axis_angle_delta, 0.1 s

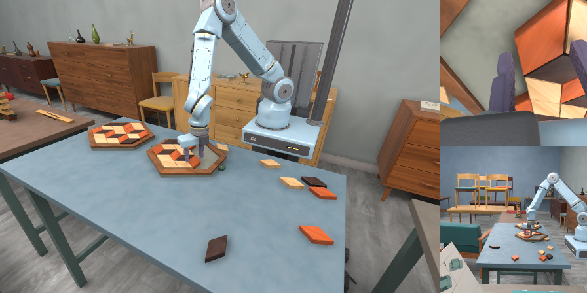R 466 -158 49, 0 0 -100, 87 -50 0, 47. Base. Camera 1046 224 469, -78 -40 -49, -47 88 2

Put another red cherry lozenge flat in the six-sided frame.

position: -0.4 2.8 0.7; rotation: 0.00 0.00 -1.00 0.5; gripper: 5.2
base: 0.0 0.0 0.0
